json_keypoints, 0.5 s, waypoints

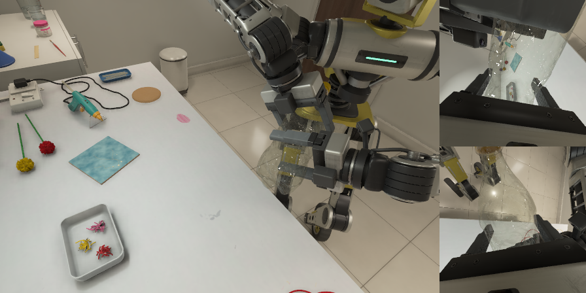R 351 -171 258, -1 55 -83, 37 78 51, 87. L 431 -221 247, -36 -88 -30, -9 36 -93, 84. Camera 818 -283 599, -72 -12 -69, -22 97 6
{"right": {"points": [352.3, -236.9, 358.4, 331.2, -212.6, 231.1, 370.5, -129.2, 285.5]}, "left": {"points": [474.2, -115.6, 283.3, 426.1, -202.9, 198.7, 435.7, -240.0, 295.0]}}

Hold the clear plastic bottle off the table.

{"right": {"points": [352.3, -237.0, 358.5, 326.9, -221.6, 225.3, 374.7, -120.3, 291.3]}, "left": {"points": [474.3, -115.6, 283.2, 426.3, -203.6, 200.7, 435.5, -239.2, 292.9]}}
